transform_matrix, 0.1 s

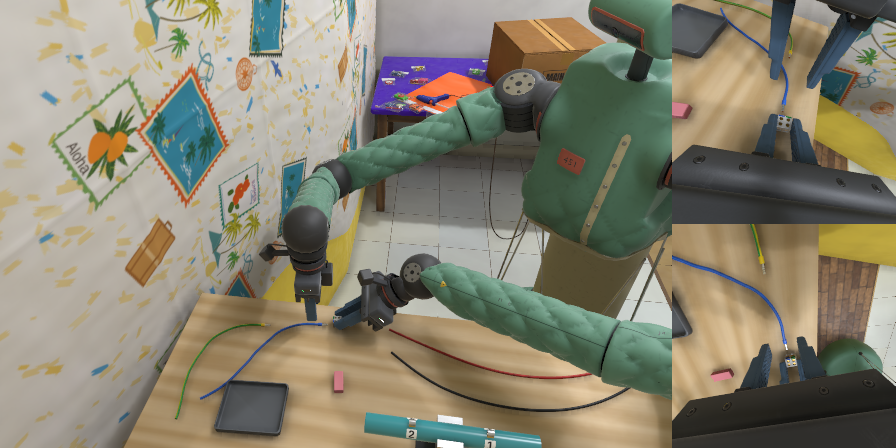R 832 -209 857, 2 1 -100, -69 -72 -3, 36. L 790 -169 819, 56 -54 -63, -70 -71 0, 19. Camera 1214 349 1636, -49 -60 -64, -75 66 -4
right matrix: 0.722 -0.692 0.024 0.832 -0.692 -0.722 0.012 -0.209 0.009 -0.025 -1.000 0.857; gripper: 0.036
left matrix: 0.449 -0.700 0.556 0.790 -0.440 -0.714 -0.544 -0.169 0.778 -0.001 -0.629 0.819; gripper: 0.019

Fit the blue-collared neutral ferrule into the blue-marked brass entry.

right matrix: 0.715 -0.699 0.004 0.831 -0.699 -0.715 -0.003 -0.205 0.005 0.000 -1.000 0.855
left matrix: 0.450 -0.699 0.556 0.790 -0.441 -0.715 -0.543 -0.169 0.777 -0.001 -0.630 0.818; gripper: 0.000
